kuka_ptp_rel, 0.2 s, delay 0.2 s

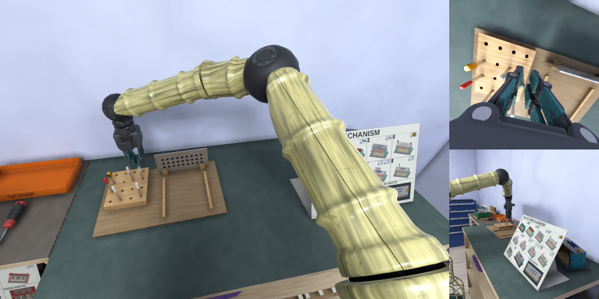R joints 107 -5 63 75 -65 -69 64, 752 269 125, 0 0 -100, 12 -99 0, 15. Torso joints 685. Base. Head -5 41. Camera 135 -8 692, 75 -7 -65, -9 -100 0

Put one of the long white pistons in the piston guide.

PTP_REL {A1 -0.02, A2 0.04, A3 -0.05, A4 -0.01, A5 0.04, A6 0.00, A7 -0.07}
GRIP(8.1)
